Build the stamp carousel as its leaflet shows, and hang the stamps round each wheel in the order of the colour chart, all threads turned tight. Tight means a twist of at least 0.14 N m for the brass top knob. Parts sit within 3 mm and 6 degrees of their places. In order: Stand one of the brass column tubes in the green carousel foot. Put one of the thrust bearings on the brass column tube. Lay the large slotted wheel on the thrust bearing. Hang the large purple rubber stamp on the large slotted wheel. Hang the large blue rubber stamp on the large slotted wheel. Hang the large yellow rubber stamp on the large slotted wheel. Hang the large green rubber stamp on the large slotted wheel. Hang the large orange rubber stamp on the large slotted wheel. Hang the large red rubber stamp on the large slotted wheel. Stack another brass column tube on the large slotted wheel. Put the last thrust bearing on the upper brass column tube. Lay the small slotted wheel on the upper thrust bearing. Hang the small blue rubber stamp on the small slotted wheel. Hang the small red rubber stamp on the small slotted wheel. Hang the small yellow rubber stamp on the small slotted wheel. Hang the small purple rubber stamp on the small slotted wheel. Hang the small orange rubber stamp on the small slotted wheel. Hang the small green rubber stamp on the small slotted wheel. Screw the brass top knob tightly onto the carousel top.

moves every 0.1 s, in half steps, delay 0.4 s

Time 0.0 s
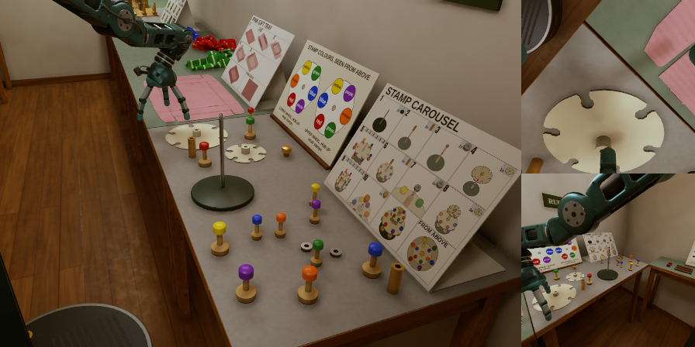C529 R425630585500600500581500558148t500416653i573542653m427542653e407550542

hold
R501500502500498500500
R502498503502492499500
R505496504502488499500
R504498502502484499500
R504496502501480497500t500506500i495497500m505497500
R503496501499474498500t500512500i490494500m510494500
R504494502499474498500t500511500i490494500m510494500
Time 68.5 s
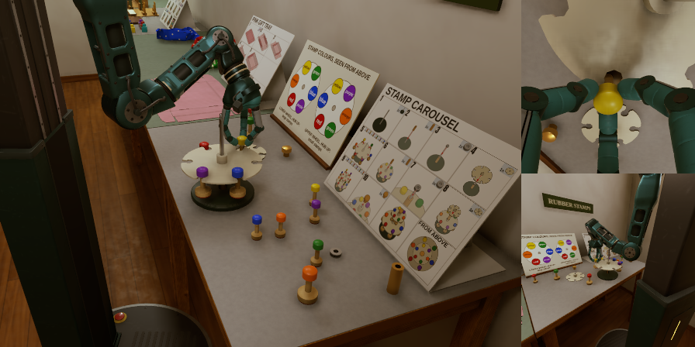C529 R490616504500600499418501557021t500481652i516509652m483510652e429584477

hold
hold
hold
Rt500504498i494496497m506496497
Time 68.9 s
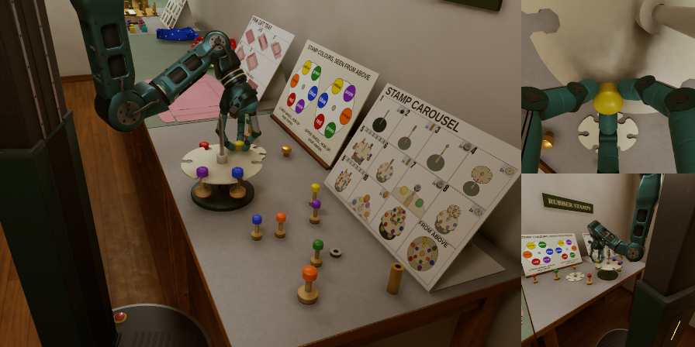C529 R489619502500600499418500557021t500481652i516509652m483510652e426584475

Rt500501500i499500500m501500500
Rt500499500i501500500m499500500
Rt500498500i501501500m499501500
Rt500498500i502501500m498501500
Rt500497500i502501500m498501500
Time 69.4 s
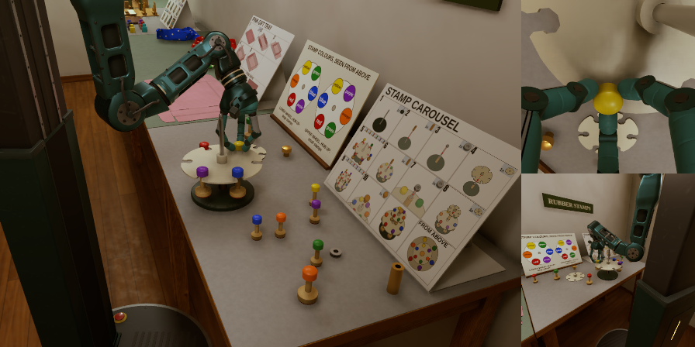C529 R489619502500600499418501557022t500481652i516509652m483510652e426584475

Rt500497500i503502500m497502500
hold
hold
hold
R500490500
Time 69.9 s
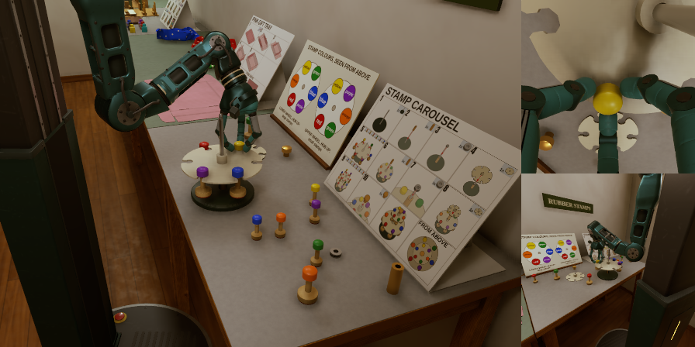C529 R489619502500600499418501557027t500478652i519511652m481511652e426584475

R500470500
R501460509t500498500i502501500m499501500
R504462523t500497500
R506476545i502501500
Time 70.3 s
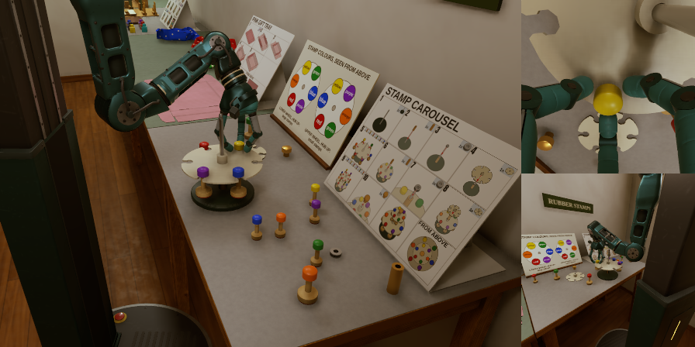C529 R489619502500600499418500557032t500476652i521512652m478513652e426584475

R509488569502502499500m499501500
R511502589
R512512598503504501500
R511516601503504501500
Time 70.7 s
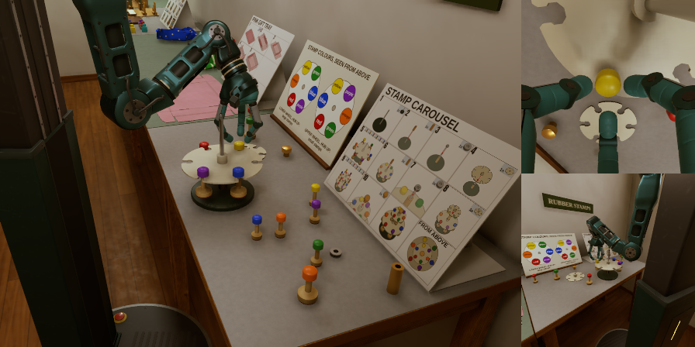C529 R489612504500600499418501557035t500474652i522513652m478513652e429584478

R512518602502506499500
R509520602502508499500
R506520601503512501500
R506518601503514501500
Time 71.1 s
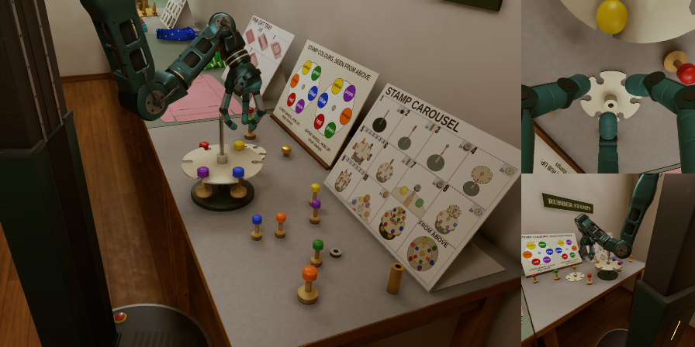C529 R491611521500600500418500558037t500473652i523513652m477514652e437582488

R506516604500516500500
R504516597500518500500
R503514587501518502500
R501512569501516502500
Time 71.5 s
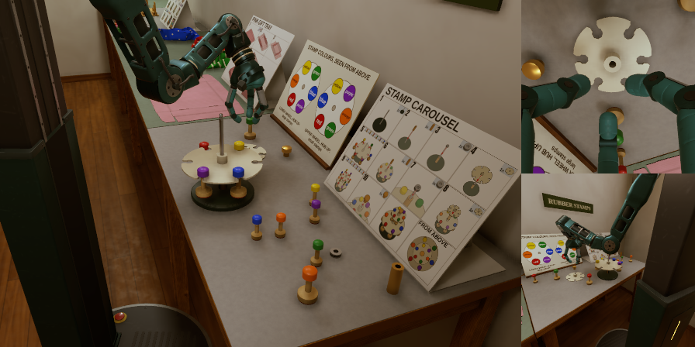C529 R493616543500600500422500563038t500473652i523513652m476514652e444577502

R501508548500510500500
R500504528500506500500
hold
hold
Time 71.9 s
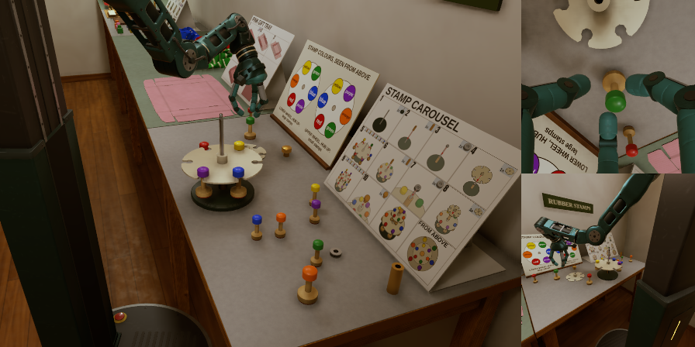C529 R495619564500600500431500572038t500473652i523513652m476514652e450567519

hold
hold
R500514500
R500528500
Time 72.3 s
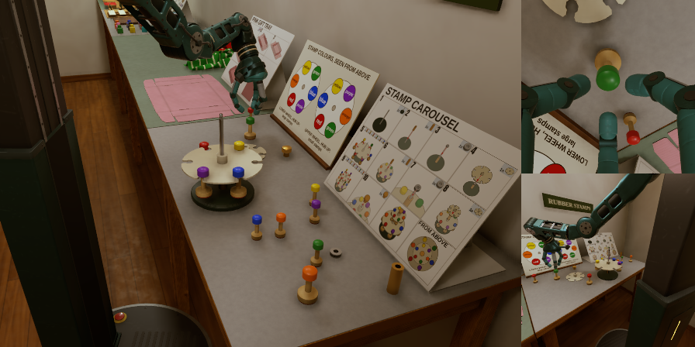C529 R495620571500600500435500576038t500473652i523513652m476514652e452560527

R502536499
R502536499t500502500i498499500m502499500
R500528500t500508500i496498500m507496500
R500516500t500509500m506497500
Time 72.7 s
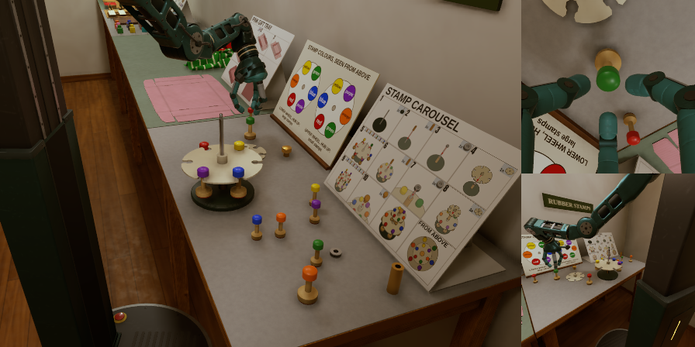C529 R495621571500600500435500576038t500473652i523513652m476514652e452560526

R500508500t500505500i496498500
Rt500503500i496498500m504498500
Rt500500501i496498500
Rt500502499i498499499m503498499
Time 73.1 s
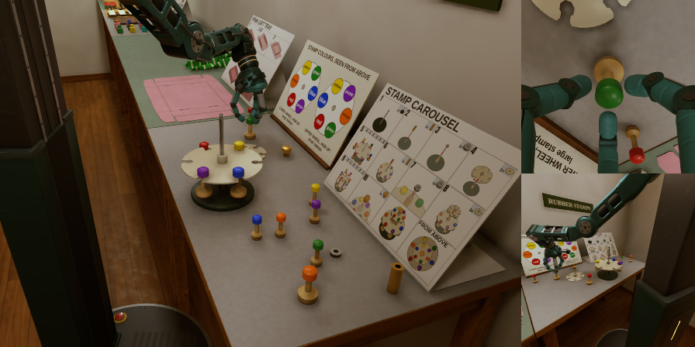C529 R495628571500600500435500576033t500476652i522513652m478512652e453559527

R499496498t500506497i494496496m506496496
R501478495500498500500t500509495i490494494m510494494
R505454488500494500500t500508496
R513436467500486500500t500505498i493496497m506496497
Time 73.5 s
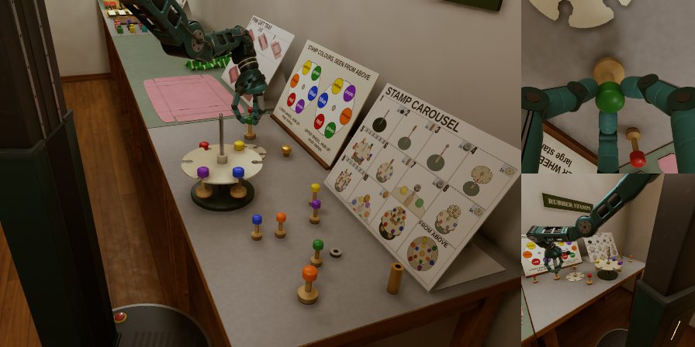C529 R495629571500600500435500576024t500481653i519511653m483510653e453559527

R520430444500480500500
R528434423500480500500t500506497i492495496m508495496
R532444409500482500500t500507497i491494496m509495496
R531458400500488500500
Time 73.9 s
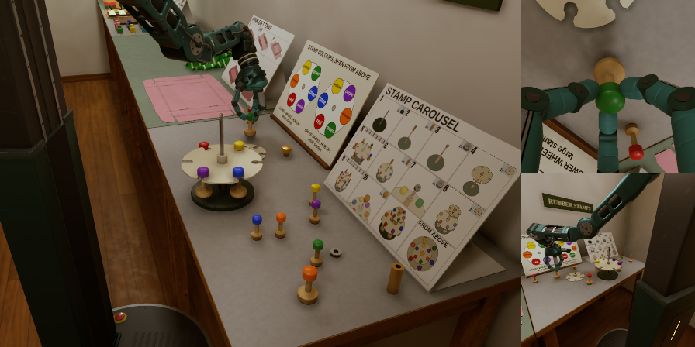C529 R495624570500600500433500575022t500482651i518510652m484509652e452561525

R532470397500492500500t500507497i490494495m509494495
R530482394498498501500
R527488393
R524492392497506499500
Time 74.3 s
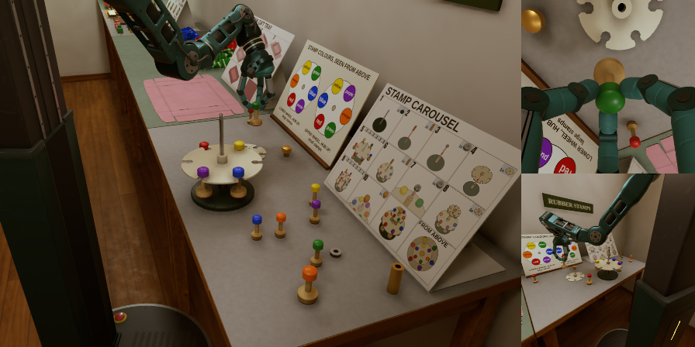C529 R501611555500600501424499565022t500482652i518510652m484509652e451570513

R523496391499508498500t500506498i492495497m507495497
R521500390499510498500t500507497i491494496m508495496
R518504389498510501500t500505498i494496497m506496497
R512512391498512501500i494496497m506496497
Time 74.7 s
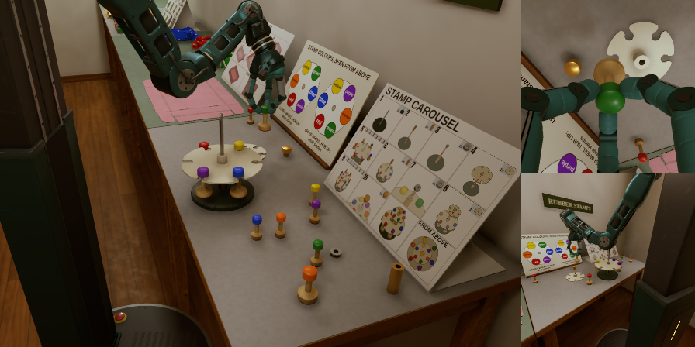C529 R507606533499600501422499562022t500482652i518510652m484509652e451576501

R508522395499512498500i494495497
R496534407499512498500i493495497
R487540424499512498500t500506498i492495497m507495497
R482536450500510500500t500505498i493495497m506496497
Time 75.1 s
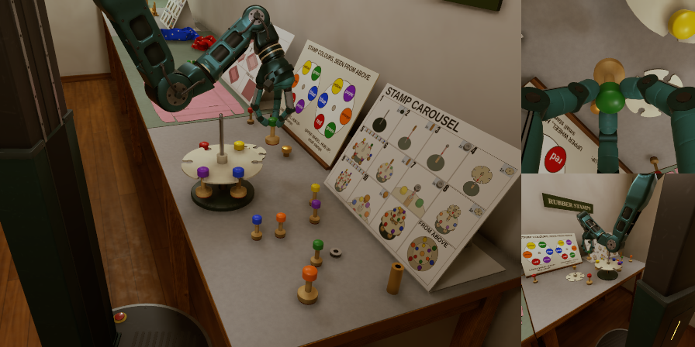C529 R511606509500600501426499568022t500482652i518510652m484509652e449579489

R483526471498506501500i493495497
R490514487i494495497
Ri494495497
hold
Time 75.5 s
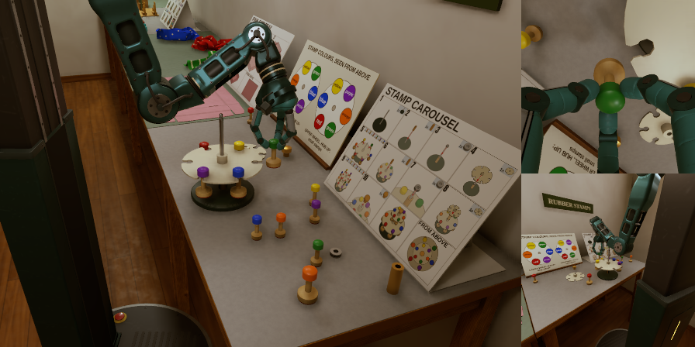C529 R510612489500600501433499574022t500482652i518510652m484509652e443582480

hold
R491500501498502501500
R482502501496502500500
R473502502
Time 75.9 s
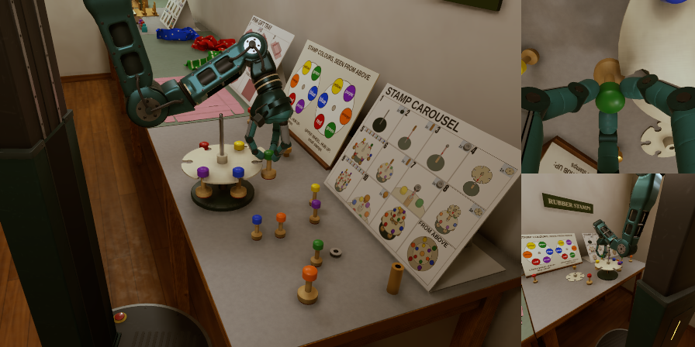C529 R508616485500600500435499576022t500482652i518510652m484510652e439583479

R468500501
R469502500
R475504496
R486508485501500502500
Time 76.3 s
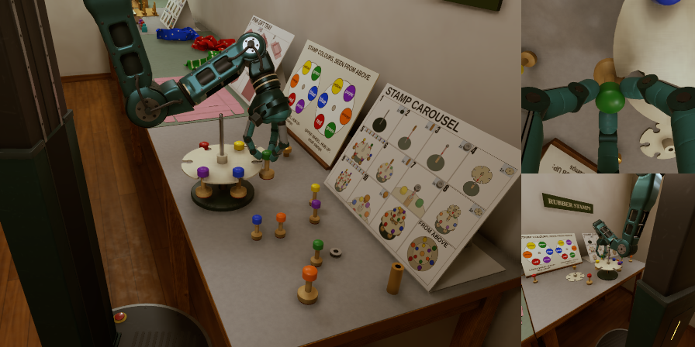C529 R506616485499600499435500576022t500482652i518510652m484510652e438583478

R494510471
R494506462i494495497m505496498
R489502458i494495497
R481500456i494495497m506496497
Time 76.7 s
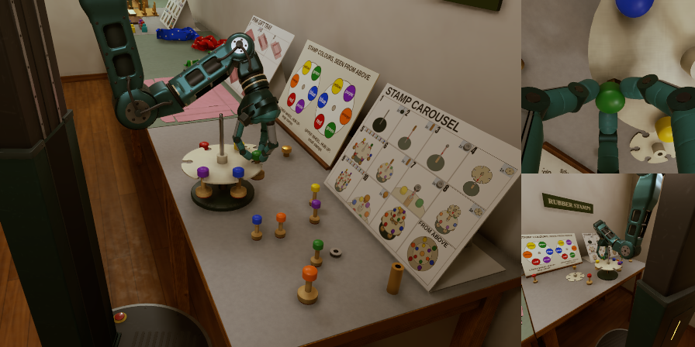C529 R500617485500600498435501576022t500482652i518510652m484510652e433584477

R475500454i494495497m506496497
R469500460i494495497m506496497
R468500466i494495497m505496497
R469500475i494495497m505496497
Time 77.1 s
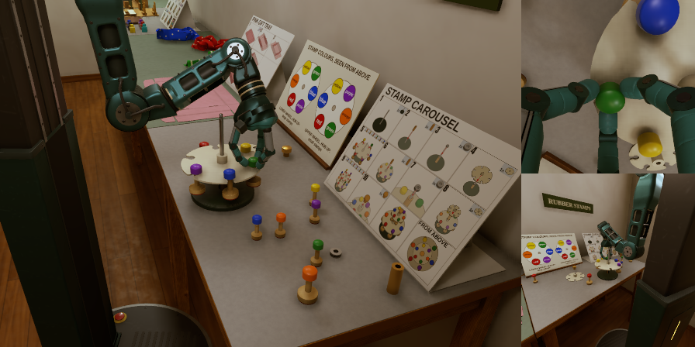C529 R498618478499600499435500576022t500482652i518510652m483510652e429584475

R473500481i494495497m505496497
R482504490i494495497m506496498
R493508497i493494496m506495497
R500506500i493494496m507495497
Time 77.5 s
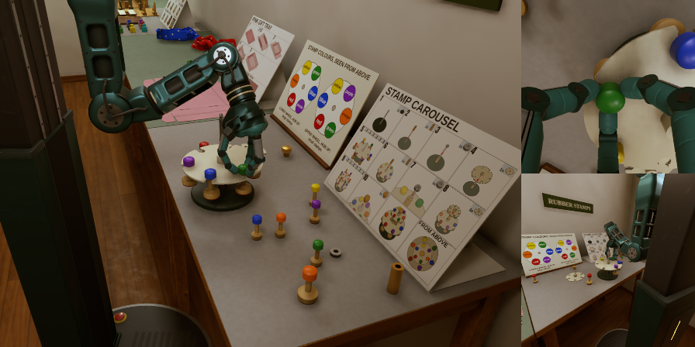C529 R492618469499600499435500576022t500482652i518510652m483510652e421584473

Ri493494497m507495497
Ri494494497m506495497
R500500500i493494497m506495497
Rt500504498i495496497m505497498
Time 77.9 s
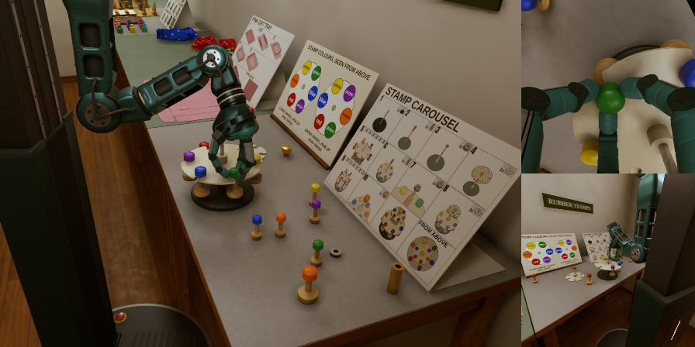C529 R488619467499600499435500576022t500482652i518510652m483510652e416584472

Rt500501499i498498499m502499499
Rt500499500i501500500m499500500
Rt500499500i501501500m499501500
Rt500498500i502501500m498501500
Rt500498500i502501500m498501500
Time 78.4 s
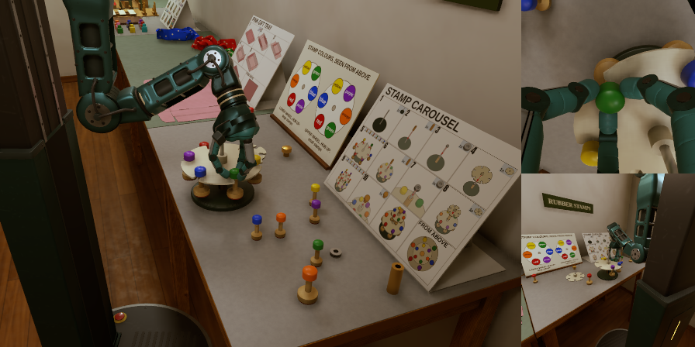C529 R488619467499600499435500576022t500482652i518510652m483510652e416584472

Rt500496500i503502500m497502500
Ri502501500
hold
hold
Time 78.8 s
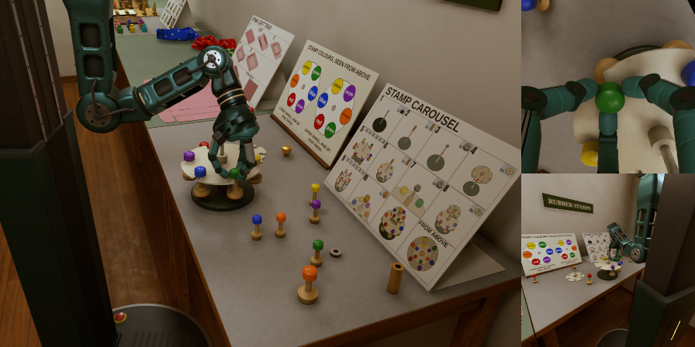C529 R488619467499600499435500576026t500480652i520512652m482511652e416584472

R500496500i499500500
R500478500
R504458495t500497500i501501500m498501500
R511456479
R520466460m498501500
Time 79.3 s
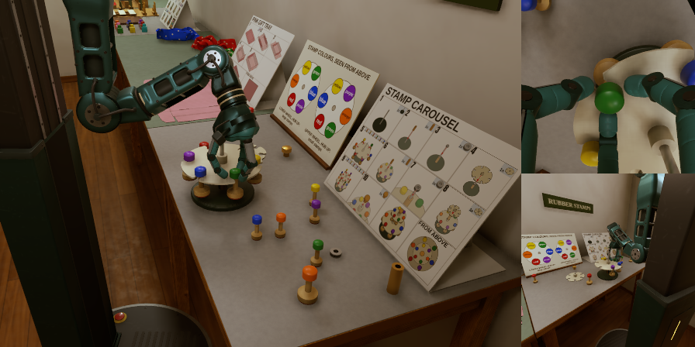C529 R488619467499600499435500576032t500476652i522513652m479512652e416584472

R533480434502500499500
R545492415
R552504404
R553512401
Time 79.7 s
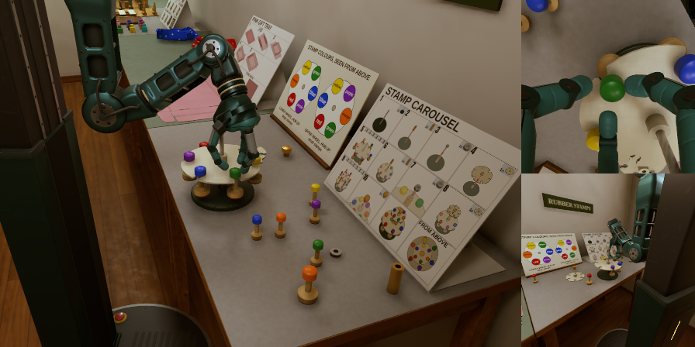C529 R489612465499600499435500576035t500474652i523513652m478513652e420584473

R554516398
R553518401
R553520401
R553522401
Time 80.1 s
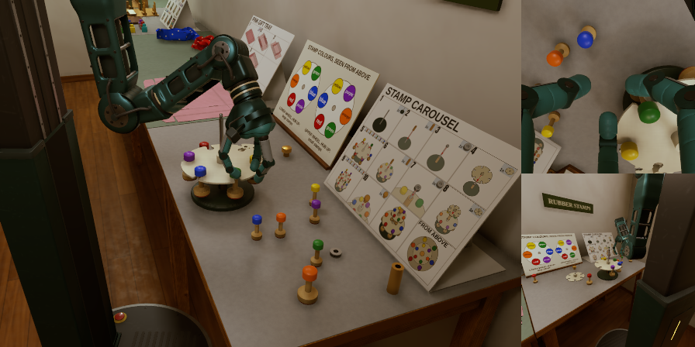C529 R498610449499600500435499576037t500473652i523513652m477513652e430584472

R554522403501500497500
R553522406
R547520411
R542518422
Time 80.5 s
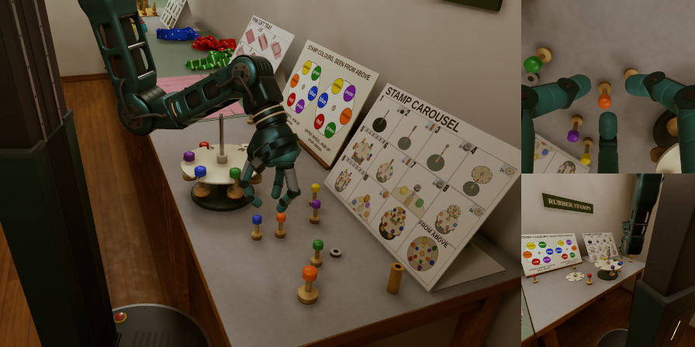C529 R509614427499600500435499576037t500473652i523513652m477513652e443582465

R532514441
R523510461
R513504483
R505500497
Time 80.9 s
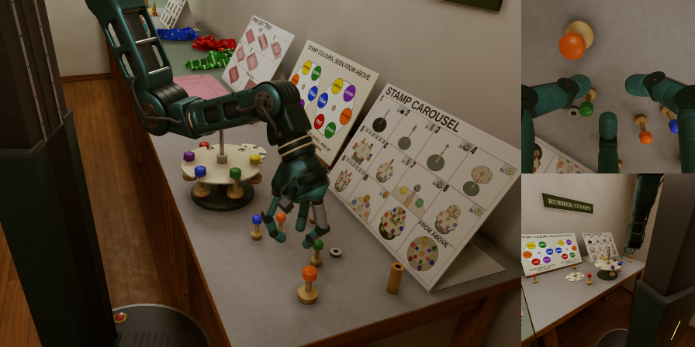C529 R520618406500600501435499576037t500473652i523513652m477513652e455577454

hold
hold
hold
hold
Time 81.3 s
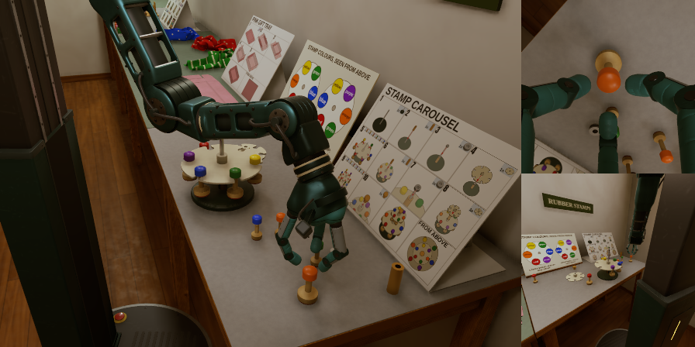C529 R525620397500600501435499576037t500473652i523513652m477513652e460572448

R498514501
R498528501
R498536501
R498536501t500502500i498499500m502499500
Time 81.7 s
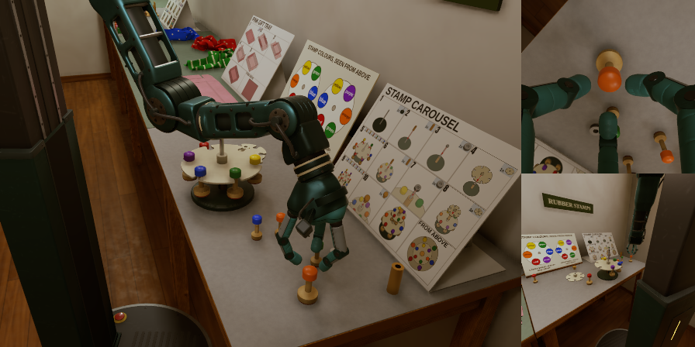C529 R525620397500600500435500576037t500473652i523513652m477513652e460572448

R498528501t500508500i493496500m507496500
R500518500t500501500i498499500m502499500
Rt500504499i494496498m506496498
Rt500503500i497498500m503498500
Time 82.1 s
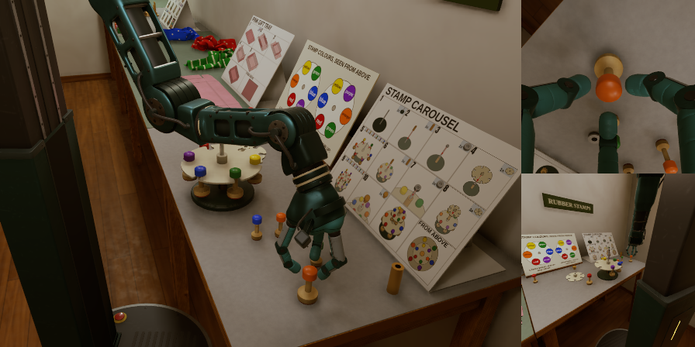C529 R525625397500600501435500576037t500473652i523513652m477513652e460573448

hold
Rt500499500i501500500m499500500
R501498502t500502499i496498498m504498498
R501478506t500506497i492495495m508495495
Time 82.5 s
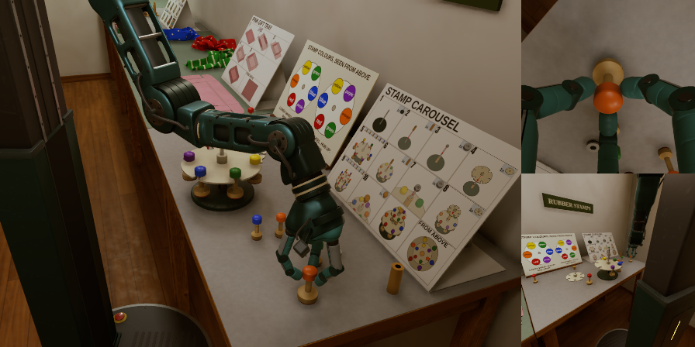C529 R524629397500600501435500576026t500478652i518510652m482510651e459573449

R499454514500498500500t500508497i490494495m510495495
R495438535500496500500t500507497i491495496
R494432560500496500500
R491434580501496502500
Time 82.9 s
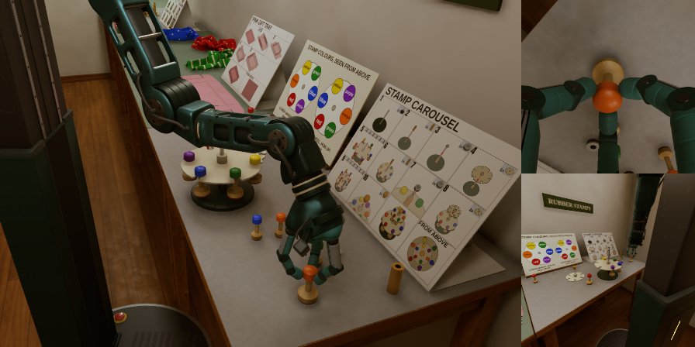C529 R524629397500600500435500576025t500479652i517510652m483510652e459573449

R490442592501496502500
R489456599501496502500
R489466602501496502500
R488476605501496502500
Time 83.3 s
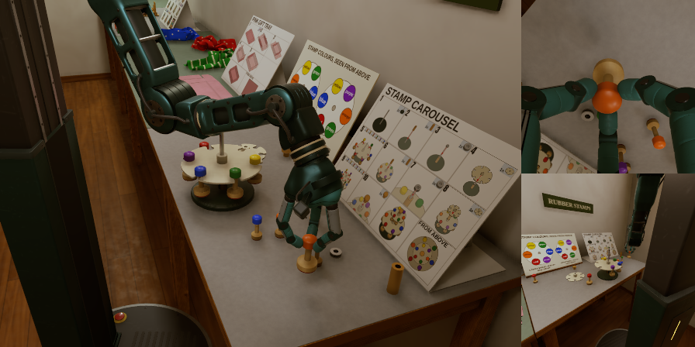C529 R524616406501600500433501575022t500480652i516509651m484509651e458575452

R490482608501496502500
R488488609501496502500
R488490609
R486494609502496499500
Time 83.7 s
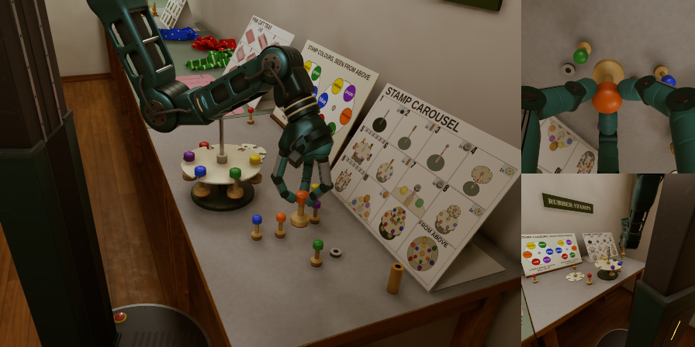C529 R521606428500600500431500572022t500480652i516509651m484509651e455578461

R486496609
R485498607501496502500
R485500607501496502500
R482504606501496502500
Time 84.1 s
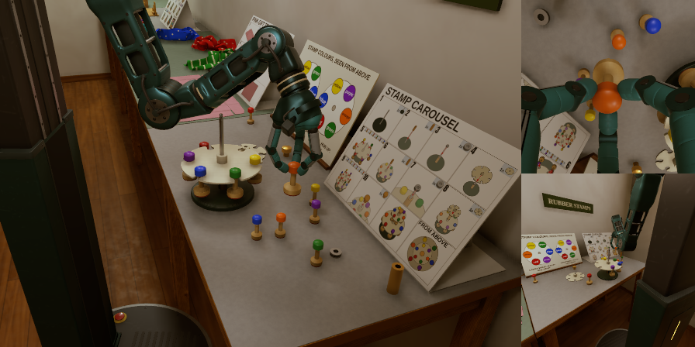C529 R519604451500600499429500571022t500480652i516509651m484509651e451580469

R478506608503496501500
R475508606503496501500
R468512603502496499500
R461520595502496499500
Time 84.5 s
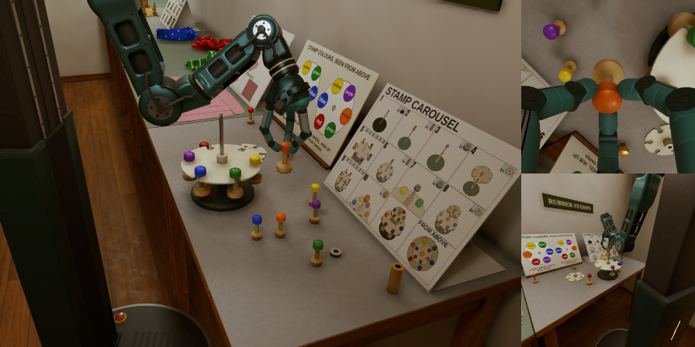C529 R516604474500600500427500569022t500480652i516509651m484509651e448581477

R452528587503494501500
R446536562
R445542537501496502500
R455536518
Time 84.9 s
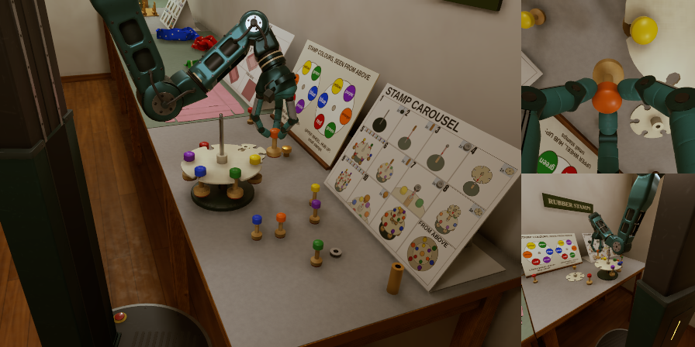C529 R510606497501600500425501567022t500480652i516509651m484509651e445581483

R468524505500498500500
R486512499
hold
R500500500501500502500
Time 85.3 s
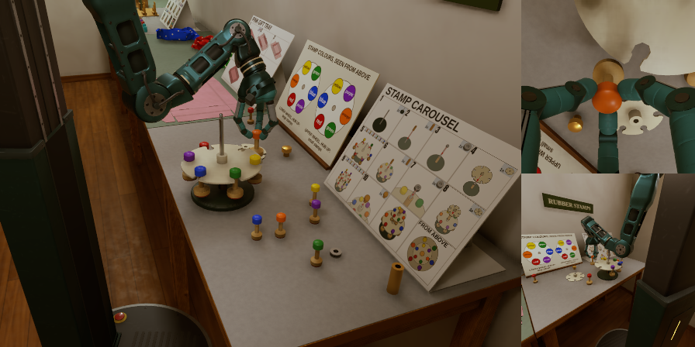C529 R499614509500600500423500564022t500480652i516509651m484509651e438583484

hold
R499498498t500508496i490494495m510494496
R491498493497500499500t500511494i486492492m513492493
R484498484495500499500t500512495m514492493
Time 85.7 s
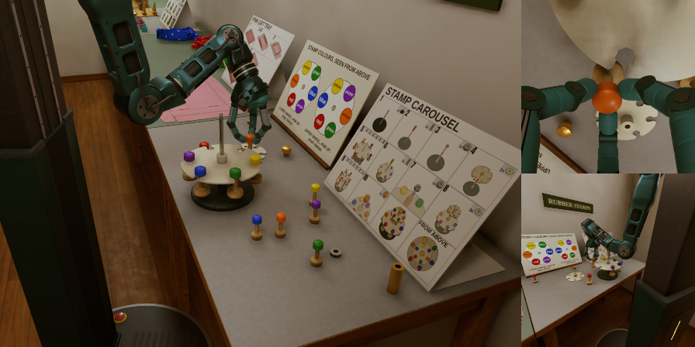C529 R496616509500600500423500564022t500480652i516509651m484509651e434584482

R480500477495500499500i485491492
R479502473t500511495i486492492
R483502475
R488506479
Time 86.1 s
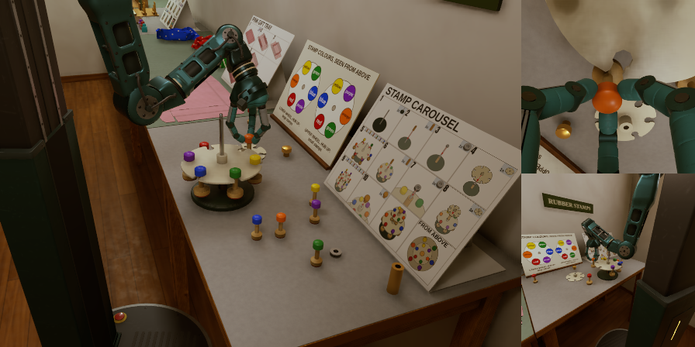C529 R494616508500600499423501564021t500480651i516509651m484509651e434584481

R494512490
R498516497
R500510500
R500504500
